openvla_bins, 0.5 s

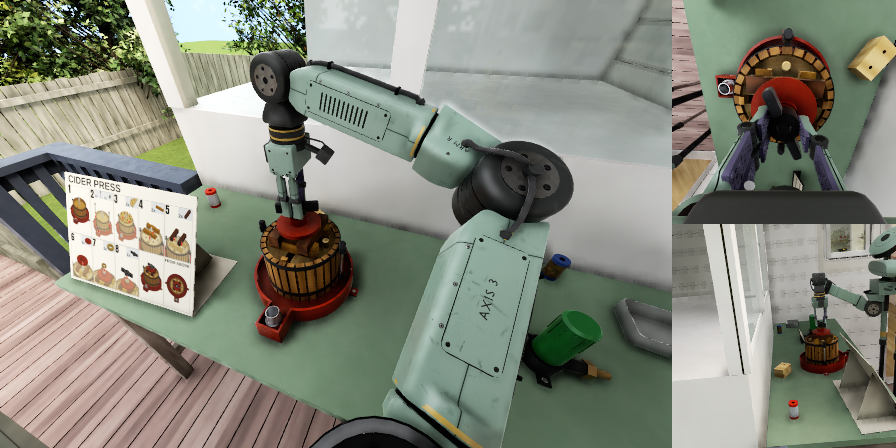R -87 -44 543, 0 77 64, 30 -61 73, 35. Base. Head 22 40. Camera 1354, 0 -77 -64

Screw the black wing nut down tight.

129 129 128 128 196 186 55 128 128 128 128 128
